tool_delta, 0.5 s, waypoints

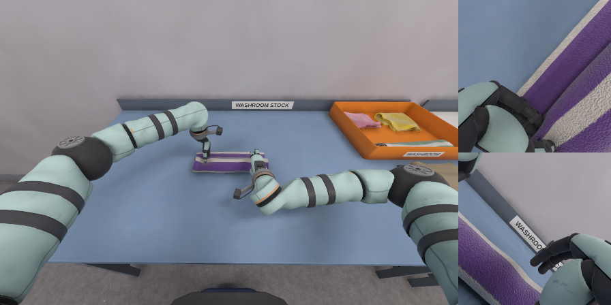R 89 445 357, 1 85 53, 2 -53 85, 60, tips 13 3 104, 18 76 105, 3 76 105. L -93 467 409, -1 85 -53, -2 -53 -85, 13, tips 13 -25 104, 17 -51 106, 3 -50 106. Base. Head 0 34. Camera 1297, 0 72 69, 100 0 0

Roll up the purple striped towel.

R500489519500500500499t500500500i500499500 L500500501500500500498t500498500i500500500m500500499 B500500500 E500499
